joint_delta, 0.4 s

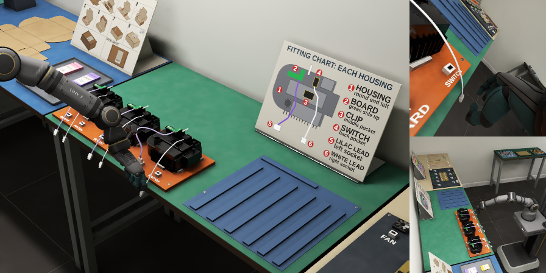R joints 2 60 -30 80 -16 37 90, 503 -288 9, -1 2 -100, -7 -100 -1, 11, tips 14 23 90, 14 56 92, 5 36 63. Torso joints 551. Base. Camera -292 -1432 1079, 57 61 -55, 73 -69 -1

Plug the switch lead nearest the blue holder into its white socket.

R529571522370507631461501t500500500i500500500m500500500 B500500500
